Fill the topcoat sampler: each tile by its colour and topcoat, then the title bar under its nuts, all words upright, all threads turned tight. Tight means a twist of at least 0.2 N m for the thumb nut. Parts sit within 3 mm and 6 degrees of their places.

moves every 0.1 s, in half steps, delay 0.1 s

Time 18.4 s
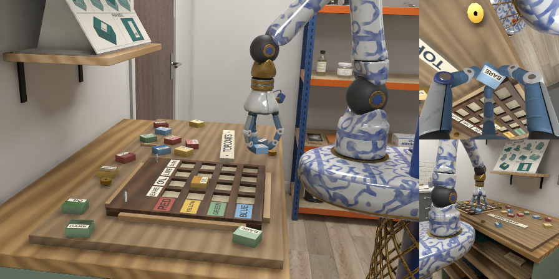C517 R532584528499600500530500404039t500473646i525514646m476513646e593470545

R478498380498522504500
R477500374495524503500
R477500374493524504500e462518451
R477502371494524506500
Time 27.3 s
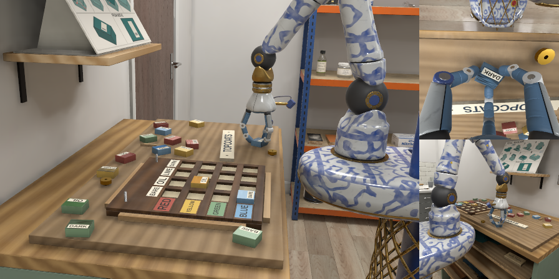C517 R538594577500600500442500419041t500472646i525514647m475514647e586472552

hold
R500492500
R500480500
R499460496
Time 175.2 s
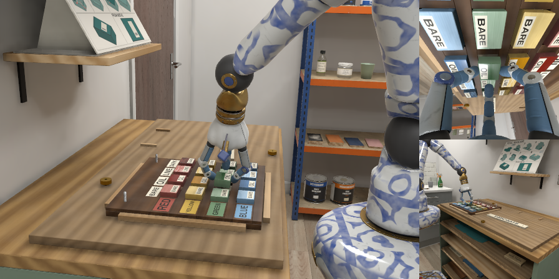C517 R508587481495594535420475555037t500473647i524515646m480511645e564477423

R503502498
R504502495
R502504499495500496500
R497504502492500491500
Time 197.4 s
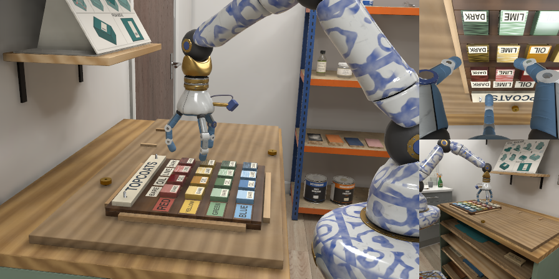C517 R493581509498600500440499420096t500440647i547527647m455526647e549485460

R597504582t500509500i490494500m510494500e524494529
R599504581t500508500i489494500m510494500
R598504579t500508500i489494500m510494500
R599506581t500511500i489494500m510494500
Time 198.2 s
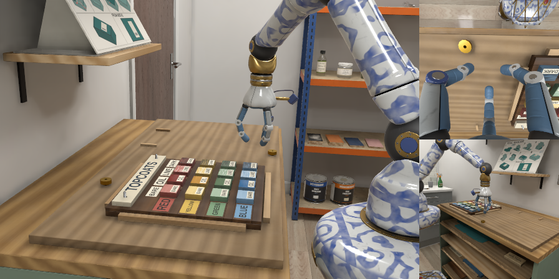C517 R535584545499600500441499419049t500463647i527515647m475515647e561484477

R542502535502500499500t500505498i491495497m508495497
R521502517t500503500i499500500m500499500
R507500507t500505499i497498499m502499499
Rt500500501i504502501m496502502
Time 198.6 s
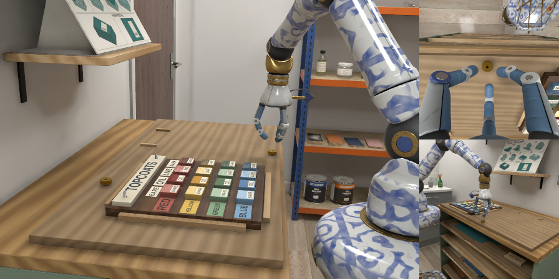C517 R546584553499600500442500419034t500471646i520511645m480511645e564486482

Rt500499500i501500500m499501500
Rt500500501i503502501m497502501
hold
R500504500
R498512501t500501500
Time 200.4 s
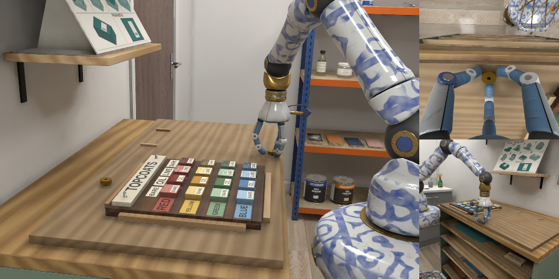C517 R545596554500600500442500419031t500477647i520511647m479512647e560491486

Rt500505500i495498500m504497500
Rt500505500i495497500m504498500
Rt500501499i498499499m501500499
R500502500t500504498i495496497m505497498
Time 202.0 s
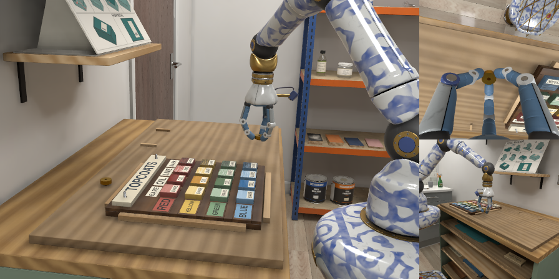C517 R532583547500600500459501409022t500481646i516509646m483510646e560486479

R379502444500452500500
R379500444498452501500e454522485
R380500442498452501500
R381500444500452500500
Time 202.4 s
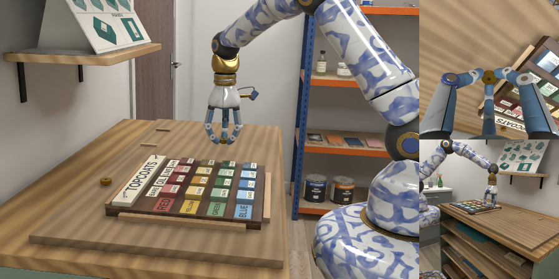C517 R505583535501600500494500400022t500481646i516509646m483510646e551490475

R381500444501452502500
R383500446499452503500
R391500447498456501500
R413502459498464501500
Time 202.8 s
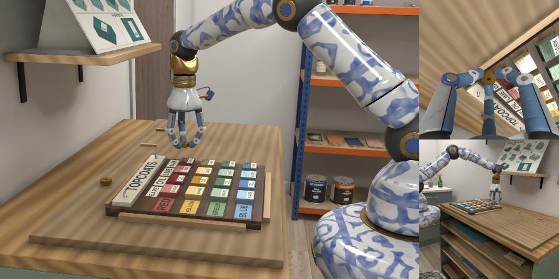C517 R479583523501600501530500405022t500481646i516509646m483510646e540498474

R438502472499474503500
R468502488
R489504495501496502500
R499504498
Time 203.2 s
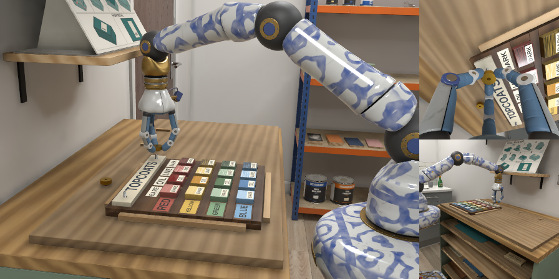C517 R465583516501600501548500412022t500481646i516509646m483510646e533506474

hold
hold
R499504503498500501500
R501508504
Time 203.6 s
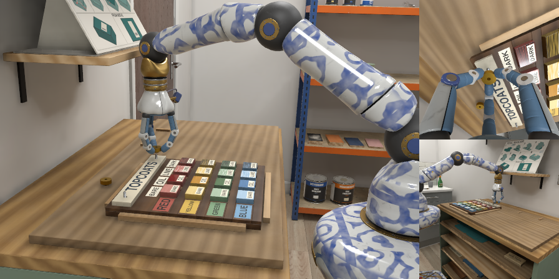C517 R465584516500600501548501413022t500481646i516509646m483510646e533506473

R501508504498502501500
R501506502
R500504500
Ri495497498m505496498
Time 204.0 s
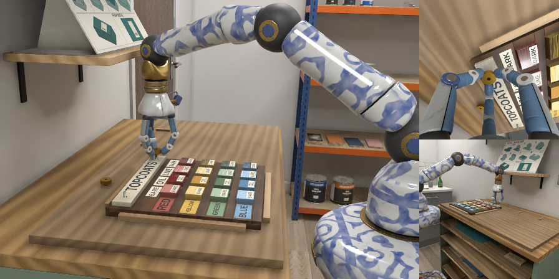C517 R465586516500600500548500412022t500481646i516509646m483510646e533507474

R499500498
hold
R503500501
hold
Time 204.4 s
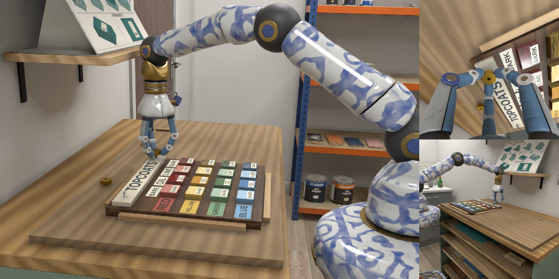C517 R465586516500600500548500412022t500481646i516510647m483509646e533507474

hold
R499500503
R499502503
R500504500
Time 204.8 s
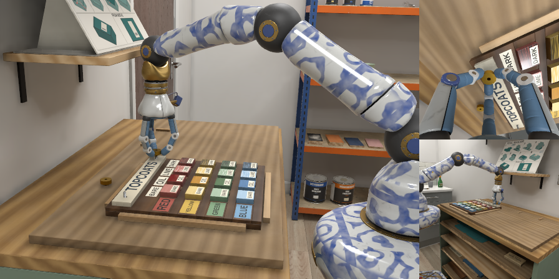C517 R465586516500600500548500412022t500481646i516510647m483509647e533507474

R502506499t500503499i497496498m504498498
R500506500
R500504500
Ri496497498
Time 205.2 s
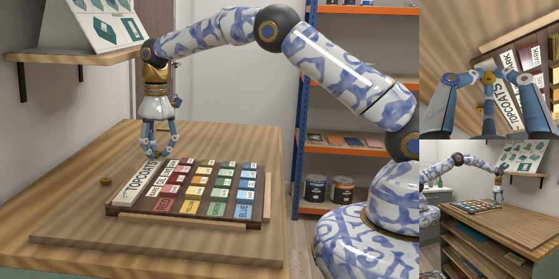C517 R465587516500600500548500412022t500481646i516509647m482510646e533507475

hold
hold
R500500500500510500500t500505499i494496498m507496497
R498502501499524498500t500505498i494495497
R498502501501558497500
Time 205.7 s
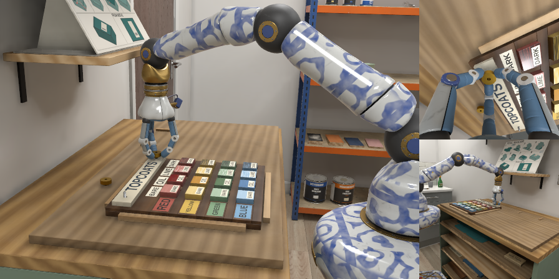C517 R465588516499600500545500411022t500481647i516509646m483510646e533507474

R500502500502592499500t500505498i493495497m507495497e487504480
R500500500502606499500t500505498i491495496m508494496
R500500500500610500500t500506498m508493496
R500502500500610500500
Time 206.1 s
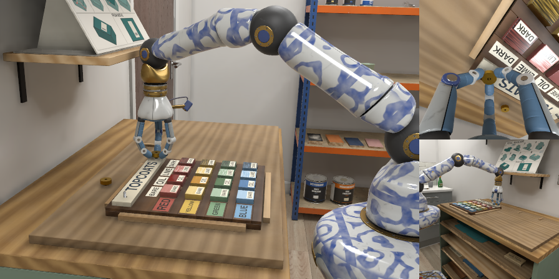C517 R465588516500600500488500401022t500481646i516509647m484510646e530508471

R500500500502610499500i490495496
R500502500501610497500
R500502500501610497500
R500502500500610500500e486510483
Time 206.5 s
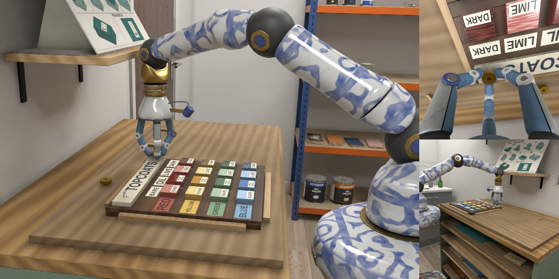C517 R465588516500600500419500441021t500481647i516509647m484509646e529509468

R500502500500610500500
R500500500501610497500
R500502500501610497500
R500502500502610499500
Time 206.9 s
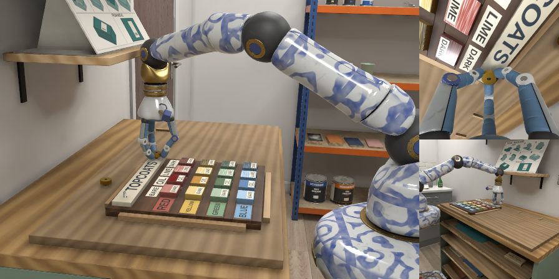C517 R465588516500600500402500520021t500481647i516509647m483509646e526511465

R500502500502610499500
R500502500500610500500
R500502500500610500500e487512484
R500502500502610499500
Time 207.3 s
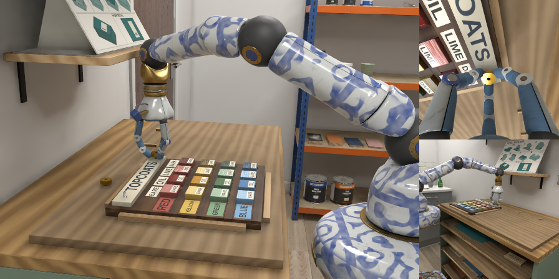C517 R465588516500600500448500585021t500481647i516509647m483509646e525513463

R500502500501610497500
R500502500499610498500
R500502500502610499500
R499502498502610499500
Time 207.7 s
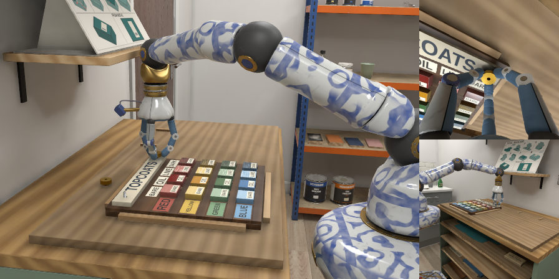C517 R465588516500600499527501596021t500481647i515509647m483509646e522516460

R499502498502610499500
R498502501501610497500e489520491
R498502501499602498500
R498502501500564500500
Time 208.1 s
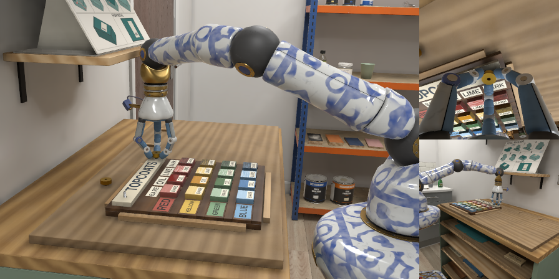C517 R465588516500600500589500546021t500481647i515509647m483509646e521518458

hold
R499502498500504500500
hold
hold
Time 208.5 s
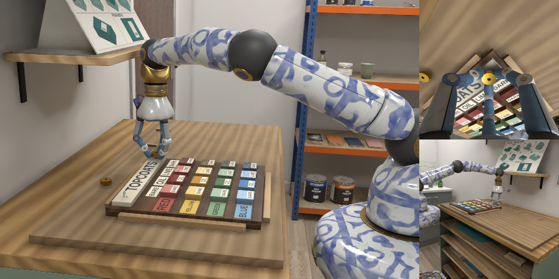C517 R465588516500600500598500518021t500482647i515509647m483509646e520519457

R500498500500488500500t500505498i494496497m507496497
R500496500500472500500t500502499i498499499m502499499
R500494500500436500500t500499500i501500500m500501500
R500494500498400501500i501500500m499501500
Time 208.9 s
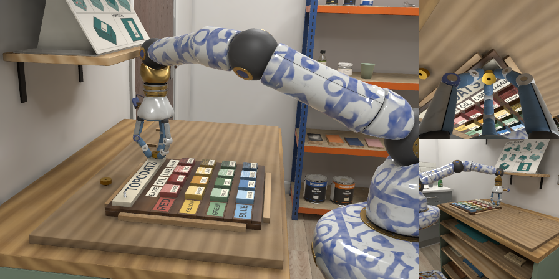C517 R465588516500600500596500527022t500481647i515510647m482509647e520519457

R500496500498384501500t500498500i502500500m499501500e509490506
R500498500499382503500t500498500i502500500m497501500
R501500497499382503500t500495500i505502500m496502500
R502500499498380501500m496503500
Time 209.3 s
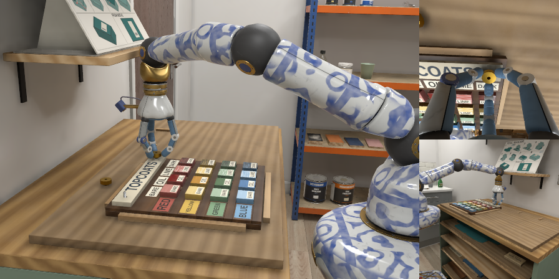C517 R465587516500600500548500588026t500479647i517511647m481510647e522516459

R501498502500380500500t500497500m498502500
R500500500498382501500m500501500
R500498500498382501500e507494510
R500500500498380501500
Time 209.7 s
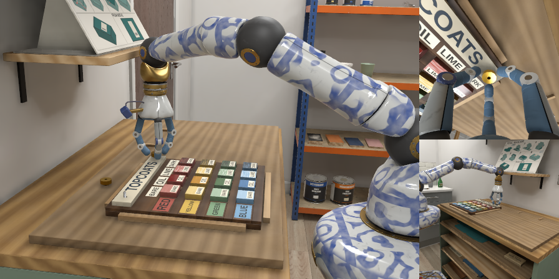C517 R465587516500600500462500592035t500475647i521513647m478513647e524513462

R500500500498380501500
R501500502499382503500
R500498500499382503500
R502500499498382501500
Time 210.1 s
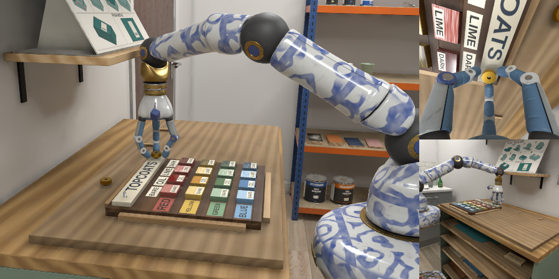C517 R465587516500600500404500528034t500475647i522513647m478513647e526511465

R500500500498382501500
R500498500501382502500e507494510
R500498500501380502500
R501500497498380501500t500504500i497498500m503499500
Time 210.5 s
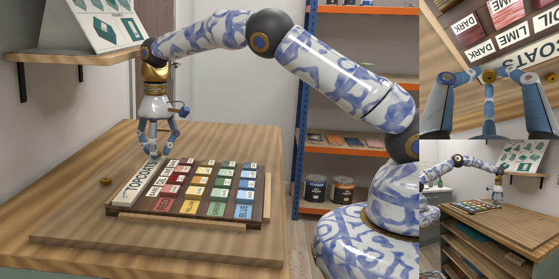C517 R465587516500600500418500443034t500475647i522513647m478513647e529509468

R501500502498382501500t500506500i495497500m504497500
R501502502498382501500t500506500m504497500
R500502500498382501500t500505500i495497500m504497500
R500502500499390503500t500503499i497498499m502499499e507496510
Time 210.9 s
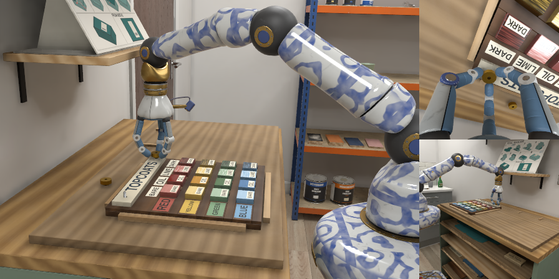C517 R465587516500600499492499400026t500480647i518510647m481511647e531508472

R499500498501440502500t500505497i494496496m506497497
R501500497500500500500t500507496i491494494m510496495
R500500500500558500500t500506497i493495496m507497497
R500498500502598499500t500505498i495496497m504498498
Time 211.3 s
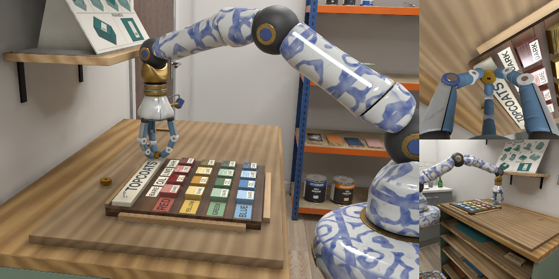C517 R465587516500600500536500407022t500481646i516510646m483509646e532508473

R500498500502616499500m504496498
R500498500501620497500t500506498i493496497m505496498
R500498500501620497500i492496496m505495497
R500498500502618499500t500507497i491496496m506495497
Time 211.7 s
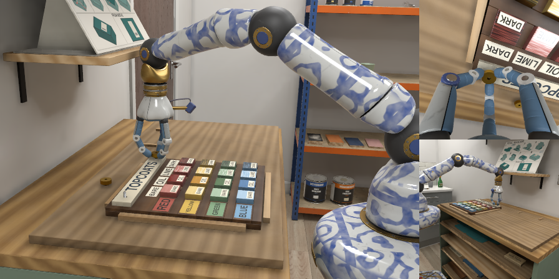C517 R465587516500600500458500409022t500481646i517509646m484510646e530509470

R502498499502618499500
R502498499500620500500e487506480
R500498500500620500500i492495496
R500498500501620497500
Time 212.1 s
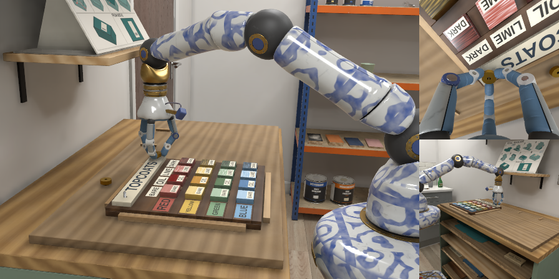C517 R465588516500600500403500475021t500481646i516510646m484510646e528510467

R500498500501618497500
R502498499502618499500
R502498499502620499500
R500498500500620500500e487512484
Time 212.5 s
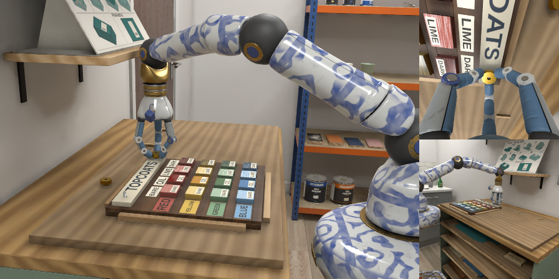C517 R465588516500600500420500560021t500481646i516509646m484510646e525512464

R500498500500618500500
R502498499502618499500
R500498500501620497500
R499498498501620497500
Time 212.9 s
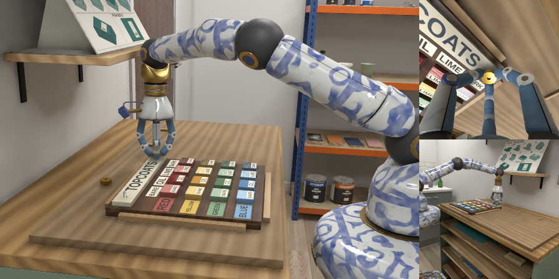C517 R465588516500600500496500600022t500481646i516509646m484510646e523514460

R500498500502618499500
R500498500502618499500m506494496e490516485
R500498500502620499500
R500498500502612499500
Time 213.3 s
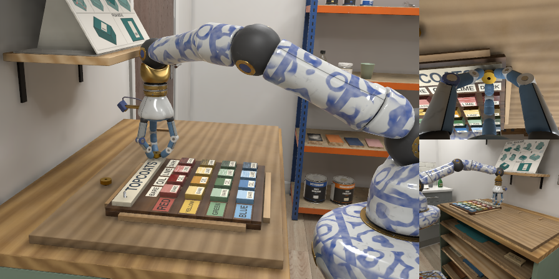C517 R465588516500600500575500566022t500481646i516509646m484510646e521517458

R500498500500570500500
hold
hold
hold
